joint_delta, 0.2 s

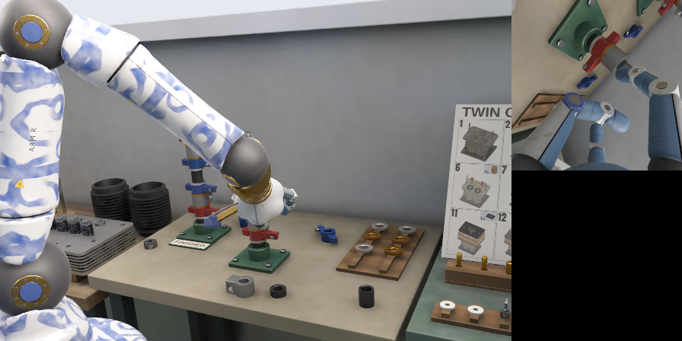R joints 21 7 -12 130 70 50 -120, 484 -58 895, 60 45 -66, 54 39 75, 50, tips 0 29 102, 31 17 147, -31 17 147. Torso joints 379. Base. Camera -173 -727 1268, 66 69 -28, 70 -71 -9

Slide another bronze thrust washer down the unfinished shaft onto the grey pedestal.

R521576486406469543506501i501500501m499501500 B500500500
